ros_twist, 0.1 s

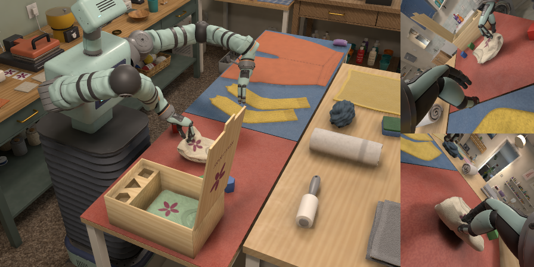R 414 25 61, 14 3 -99, 97 18 14, 2, tips 13 29 105, 18 43 106, 4 44 106. L 521 276 122, 3 -8 -100, -34 94 -9, 31, tips 13 -18 104, 18 -61 105, 3 -61 105. Base. Camera 1076 -1083 1004, -39 71 -58, 89 46 -3

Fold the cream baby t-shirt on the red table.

right_twist: {linear: {x: 0.012, y: 0.001, z: 0.023}, angular: {x: 0.00, y: 0.00, z: 0.00}}
right_gripper: {position: 0.000}
right_thumb: {thumb_x: 0.000, thumb_y: 0.000, thumb_z: 0.000}
right_index: {index_x: 0.000, index_y: 0.000, index_z: 0.000}
right_middle: {middle_x: 0.000, middle_y: 0.000, middle_z: 0.000}
left_twist: {linear: {x: 0.000, y: 0.000, z: 0.000}, angular: {x: 0.00, y: 0.00, z: 0.00}}
left_gripper: {position: 0.031}
left_thumb: {thumb_x: 0.000, thumb_y: 0.000, thumb_z: 0.000}
left_index: {index_x: 0.000, index_y: 0.000, index_z: 0.000}
left_middle: {middle_x: 0.000, middle_y: 0.000, middle_z: 0.000}
cmd_vel: {linear: {x: 0.000, y: 0.000}, angular: {z: 0.00}}
